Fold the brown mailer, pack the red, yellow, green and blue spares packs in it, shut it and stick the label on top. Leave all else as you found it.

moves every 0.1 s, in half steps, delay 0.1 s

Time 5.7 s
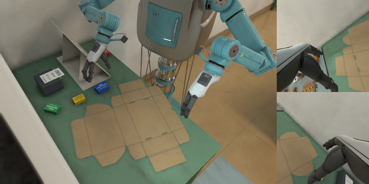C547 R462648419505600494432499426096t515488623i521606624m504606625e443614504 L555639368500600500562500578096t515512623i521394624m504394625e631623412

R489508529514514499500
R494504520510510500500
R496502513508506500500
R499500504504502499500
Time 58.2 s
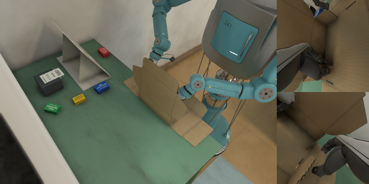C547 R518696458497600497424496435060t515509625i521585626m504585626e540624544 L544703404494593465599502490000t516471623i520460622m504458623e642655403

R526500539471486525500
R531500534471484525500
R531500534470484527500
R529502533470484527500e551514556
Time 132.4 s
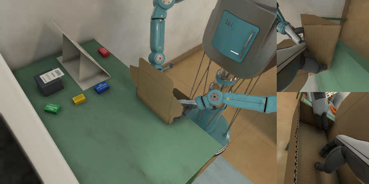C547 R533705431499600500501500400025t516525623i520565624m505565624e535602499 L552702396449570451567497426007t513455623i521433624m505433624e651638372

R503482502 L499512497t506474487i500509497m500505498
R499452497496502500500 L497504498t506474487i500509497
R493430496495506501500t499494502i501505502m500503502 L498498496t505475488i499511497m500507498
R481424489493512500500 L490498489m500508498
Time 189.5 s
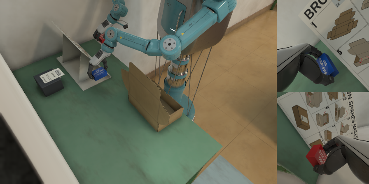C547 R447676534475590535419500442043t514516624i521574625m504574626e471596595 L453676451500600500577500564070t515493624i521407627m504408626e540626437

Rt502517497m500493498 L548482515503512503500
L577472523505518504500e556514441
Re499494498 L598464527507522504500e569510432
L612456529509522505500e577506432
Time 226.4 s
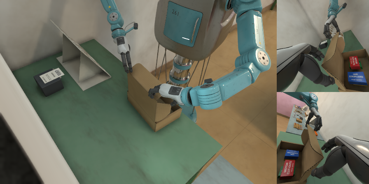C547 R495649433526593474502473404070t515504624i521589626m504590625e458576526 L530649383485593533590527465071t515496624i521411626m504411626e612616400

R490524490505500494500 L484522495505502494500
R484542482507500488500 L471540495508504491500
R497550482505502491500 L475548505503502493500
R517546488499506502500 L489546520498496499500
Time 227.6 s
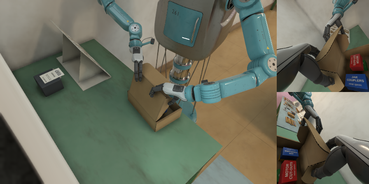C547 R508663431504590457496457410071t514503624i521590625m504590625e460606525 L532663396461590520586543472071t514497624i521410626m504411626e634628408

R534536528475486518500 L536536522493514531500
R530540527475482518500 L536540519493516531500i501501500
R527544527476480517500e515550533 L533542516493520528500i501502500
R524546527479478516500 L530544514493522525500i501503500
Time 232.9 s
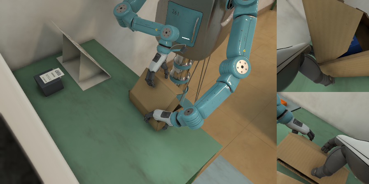C547 R531665425521597489418511444067t515505624i521586625m504587625e487618494 L528698385481597512588522459070t515495625i521411626m504410626e605632411

R509534505481500526500e521514494
R500532500486500520500
R495532496490500515500e516526505
R492530494491500514500t500502501e516534513 L500500500
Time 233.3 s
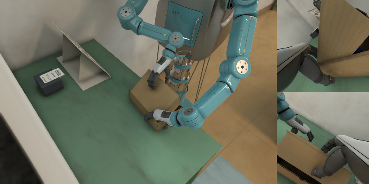C547 R532672425504597477418490443066t515506624i521586625m504587625e491620492 L528698385481597512588522459070t515495625i521411626m504410626e605632411

R491528495492500509500t500503501e513532513
R493526497494500508500e510526510
R493522497495502506500t500504500e511522509
R497518497497500507500e512520507
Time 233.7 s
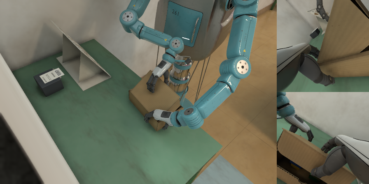C547 R531677424497596472419481444067t515505625i521586625m504587625e494627495 L528698385481597512588522459070t515495625i521411626m504410626e605632411

R498512499498500506500t499505500
hold
Rm499498500
hold
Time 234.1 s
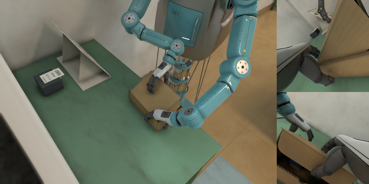C547 R531679424494595471420478444066t515506625i521586625m504588625e496629495 L528698385481597512588522459070t515495625i521411626m504410626e605632411

hold
R499508502497500503500t500505500
R502514504494500508500e511516506
R503516505495500506500m500498500e514522511
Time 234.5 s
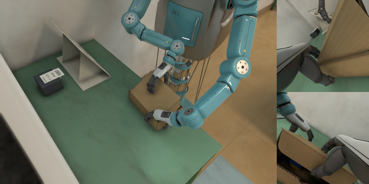C547 R531679424493595469420476445066t515506624i521586625m504588625e496629495 L528698385481597512588522459070t515495625i521411626m504410626e605632411

R503516505m500497500e511522512
R503514505e510518510
R505512504m500495501e510518510
R505512504503500497500e508518512
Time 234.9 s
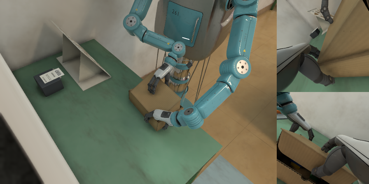C547 R532681425490594467421472445067t515507624i521587625m504590625e498633497 L528698385481597512588522459070t515495625i521411626m504410626e605632411

R506512505505500494500m500493501e506518512
R511508506509502489500m500492500e510520513
R519502508512506482500m500490500e515518510
R528500513515506479500m499488499
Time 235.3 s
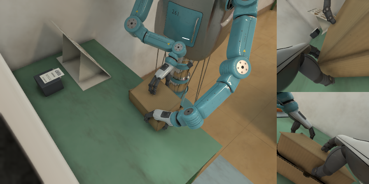C547 R534682426493595470419477445068t515507624i521587625m504593626e500637500 L528698385481597512588522459070t515495625i521411626m504410626e605633411

R529502518514500480500m499488499
R525506517514496480500t500499500m500492499
R517508514514496480500t500497500m500494499
R509508508511496483500m500497499
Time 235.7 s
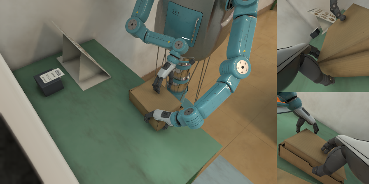C547 R540683429506598479417493444060t515510625i521587625m504583625e502639501 L528698385481597512588522459070t515495625i521411626m504410626e605632411

Rt500498500m500499500
R502502501
Rm500501501
R500504500501500498500m500502501
R502516501506498492500m500503501
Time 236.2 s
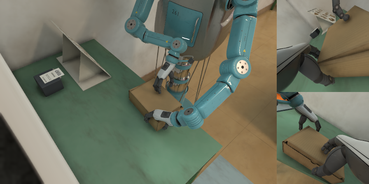C547 R541683430512598483418500443062t515507625i521587625m504582625e501640502 L528698385481597512588522459070t515495625i521411626m504410626e605632411

R503522503509498489500m500504500
R503516503m500504500
hold
hold
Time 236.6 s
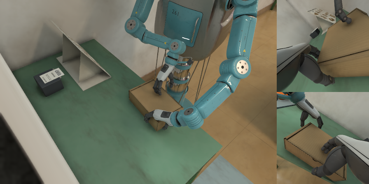C547 R541686431517598487419506442064t515507625i521587625m504586625e501640503 L528698385481597512588522459070t515495625i521411626m504410626e605632411

Rm500502501
hold
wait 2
R498484499 L496476486
R497464500m501502500 L491448472
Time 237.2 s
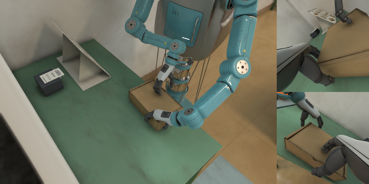C547 R541686431517598487419506442065t515507625i521587625m504587626e501640503 L528697385481597513588522459070t515495625i521411626m504410626e605632411

R489446504500496503500m501500500 L504416460500498500500
R478442511502494507500m500499500 L526404459500496500500
R464454519506490512500e461474497 L550414473498486499500
R454468525507486516500e453472503 L566434494497476497500
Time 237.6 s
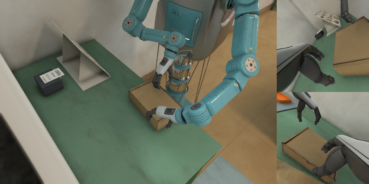C547 R538676433514598488420504440065t515507625i521587625m504587626e498638502 L530680377481597511589522461070t515495625i521411626m504410626e609627406

R447476527506484518500 L582450510498468496500
R448478530506484518500 L596456521498460496500e655464509
R449482528506486518500 L598464528497456497500
R460486521506488515500 L583472528498464499500
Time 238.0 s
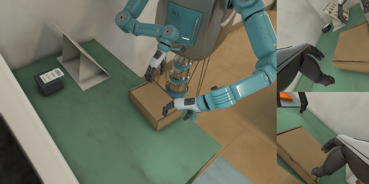C547 R527670439503600494428497431065t515507625i521587625m504587626e488633504 L549670379482598503597518485070t515495625i521411626m504410626e638622405

R473492514504492511500 L553482520500476500500
R485496506 L524492509
L506498502501498498500
R500500500
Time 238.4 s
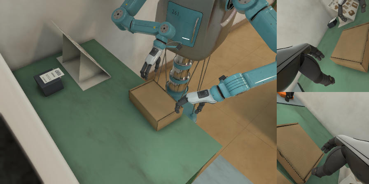C547 R522669442496600496431494427065t515507625i521587625m504587626e483630507 L558666382482598500598518500070t515495625i521411626m504410626e655614408

hold
hold
hold
B501500498
B503498491
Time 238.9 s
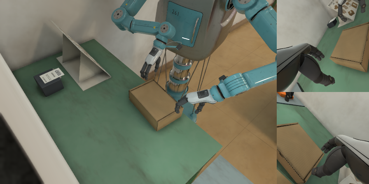C547 R522669442496600496431495428065t515507625i521587625m504587626e483630507 L558666382483599500599517500070t515495625i521411626m504410626e655614408

B507496480
B511494469
B515492458
B519490448
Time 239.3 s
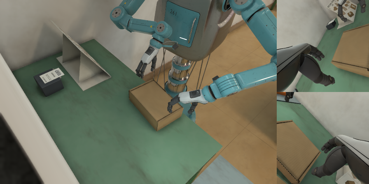C547 R515669444496600496427494432065t515507625i521587625m504587626e480630511 L548666382483599501598517494070t515495625i521411626m504410626e646614403

B521488440
B523487433
B525486428
B526485425
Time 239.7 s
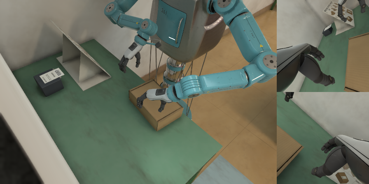C547 R493669454496600497416495446065t515507625i521587625m504587626e470630526 L514666387483599504596517476070t515495625i521411626m504410626e614614390

B526484425
B526484425
B525485427
B524487432
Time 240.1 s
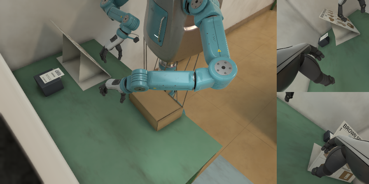C547 R467669473495600498406495467065t515507625i521587625m504587626e462630548 L473666403485599508588517455070t515495625i521411626m504410626e571614382

B522488438
B519489445
B516491454
B512493465
